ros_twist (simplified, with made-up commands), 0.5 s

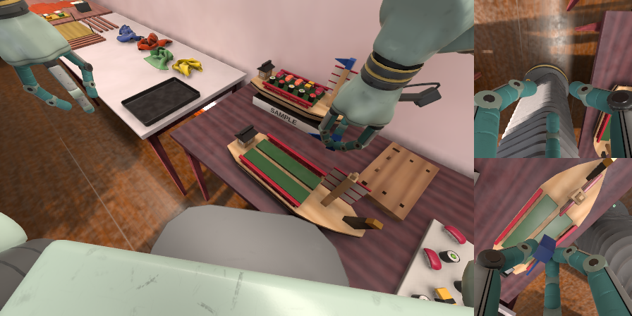R 372 -164 308, 9 -3 -100, -91 41 -9, 14, tips 0 -29 149, 7 3 146, -7 3 148. L 369 393 358, -1 0 -100, 100 -6 -1, 46, tips 0 31 146, 27 -16 147, -26 -16 147. Base. Camera 98 12 587, 58 8 -81, 14 -99 0

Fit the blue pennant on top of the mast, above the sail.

right_twist: {linear: {x: -0.001, y: 0.000, z: 0.000}, angular: {x: 0.00, y: 0.00, z: 0.00}}
right_gripper: {position: 0.000}
right_thumb: {thumb_x: 0.000, thumb_y: 0.000, thumb_z: 0.000}
right_index: {index_x: 0.000, index_y: 0.000, index_z: 0.000}
right_middle: {middle_x: 0.000, middle_y: 0.000, middle_z: 0.000}
left_twist: {linear: {x: -0.001, y: 0.000, z: 0.000}, angular: {x: 0.00, y: 0.00, z: 0.00}}
left_gripper: {position: 0.046}
left_thumb: {thumb_x: 0.000, thumb_y: 0.000, thumb_z: 0.000}
left_index: {index_x: 0.000, index_y: 0.000, index_z: 0.000}
left_middle: {middle_x: 0.000, middle_y: 0.000, middle_z: 0.000}
cmd_vel: {linear: {x: 0.026, y: 0.050}, angular: {z: -0.428}}
